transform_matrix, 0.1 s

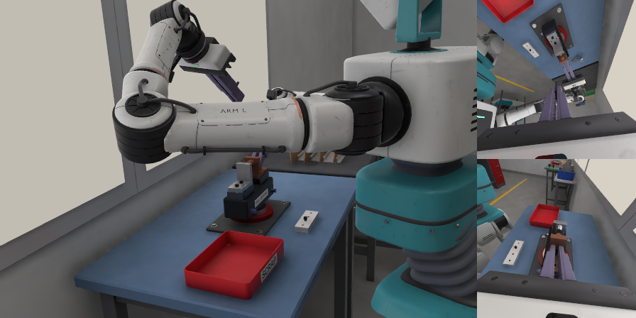R 527 0 999, -35 75 -57, 91 42 0, 8. L 443 132 1213, 14 -73 -67, 99 12 8, 4. Base. Camera -344 812 1355, 73 -63 -27, -66 -75 -6
right matrix: -0.237 0.908 -0.346 0.527 0.518 0.420 0.745 0.000 0.822 -0.002 -0.570 0.999; gripper: 0.008
left matrix: -0.024 0.989 0.145 0.443 0.672 0.123 -0.731 0.132 -0.740 0.080 -0.667 1.213; gripper: 0.004
base: 0.000 0.000 0.000

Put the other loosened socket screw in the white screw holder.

right matrix: -0.237 0.908 -0.346 0.527 0.518 0.420 0.746 0.000 0.822 -0.002 -0.569 1.004; gripper: 0.000
left matrix: -0.024 0.989 0.145 0.443 0.672 0.123 -0.731 0.131 -0.741 0.080 -0.667 1.213; gripper: 0.000
